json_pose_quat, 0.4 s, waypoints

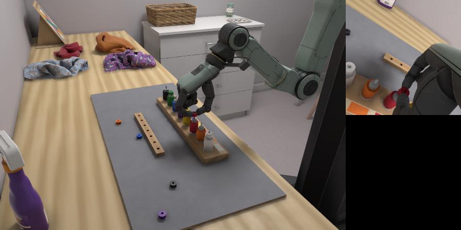R 574 40 88, 1 5 -100, 100 -2 1, 3, tips 23 41 128, 24 72 130, 8 54 75, -13 52 68. Camera 867 746 512, -26 -83 -48, -95 30 0
{"arm": {"position": [0.574, 0.040, 0.088], "rotation": [0.015, -0.715, -0.698, -0.021], "gripper": 0.003, "thumb": [0.023, 0.041, 0.128], "index": [0.024, 0.072, 0.130], "middle": [0.008, 0.054, 0.075], "ring": [-0.013, 0.052, 0.068]}}

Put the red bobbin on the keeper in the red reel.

{"arm": {"position": [0.574, 0.040, 0.079], "gripper": 0.000, "thumb": [0.023, 0.046, 0.126], "index": [0.025, 0.068, 0.129], "middle": [0.008, 0.054, 0.076]}}
